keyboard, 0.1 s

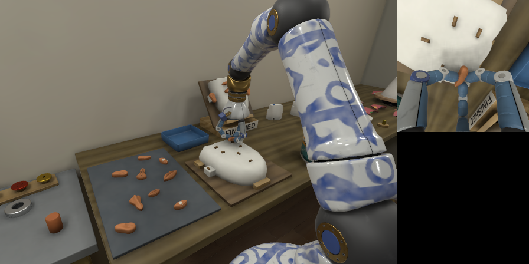R 130 368 727, 0 100 0, -41 0 91, 14, tips 0 -17 132, 12 7 132, -12 7 132. Base. Camera 431, 1 42 91, 100 -1 0

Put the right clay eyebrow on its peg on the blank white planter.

> f2 x14
